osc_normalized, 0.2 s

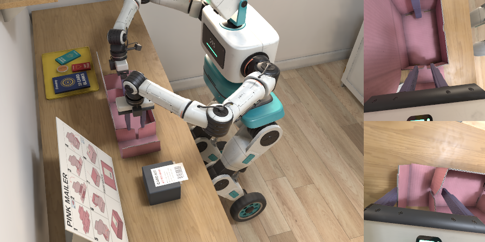R 486 -140 24, 2 17 -99, 9 98 17, 120. L 512 127 84, 0 -20 -98, -100 9 -2, 42. Base. Camera 747 1175 1199, -26 -65 -72, -93 37 1

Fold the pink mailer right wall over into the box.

[0.004, 0.043, 0.003, 0.000, 0.000, 0.000, -0.87, 0.000, 0.000, 0.000, 0.000, 0.000, 0.000, 0.30, 0.000, 0.000, 0.000]
